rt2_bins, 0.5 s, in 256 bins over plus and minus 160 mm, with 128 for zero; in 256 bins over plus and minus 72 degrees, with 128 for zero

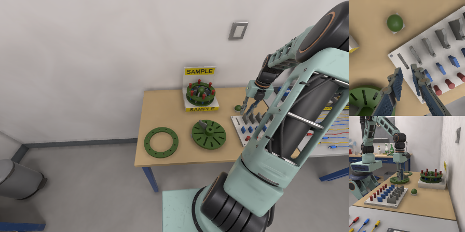R 475 -298 908, -1 0 -100, -30 -95 0, 22. Base. Camera -3 130 1462, 65 -4 -76, -6 -100 0

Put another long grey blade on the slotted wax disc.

0 131 104 115 128 128 154 215 128 128 128
